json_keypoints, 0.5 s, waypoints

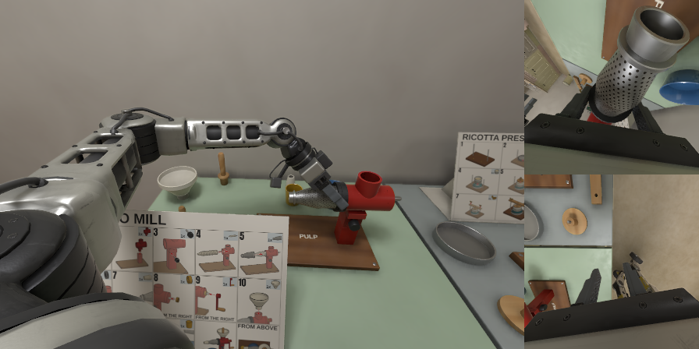R 459 -250 243, 0 0 -100, -62 -78 0, 41. L 526 182 168, 29 -66 -69, 76 60 -25, 71. Base. Head 41 34. Camera 106 58 498, 63 54 -56, 66 -75 0
{"right": {"points": [459.0, -250.4, 362.6, 478.0, -226.8, 242.6, 440.1, -274.1, 242.6]}, "left": {"points": [491.2, 261.0, 250.6, 560.6, 209.0, 156.1, 491.4, 154.5, 179.0]}, "base": [0.0, 0.0, 0.000], "head": [0.716, 0.592]}

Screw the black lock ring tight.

{"right": {"points": [459.5, -250.2, 362.5, 478.5, -226.6, 242.5, 440.6, -273.9, 242.5]}, "left": {"points": [446.4, 227.2, 245.5, 556.9, 206.0, 184.6, 492.7, 156.7, 149.3]}}
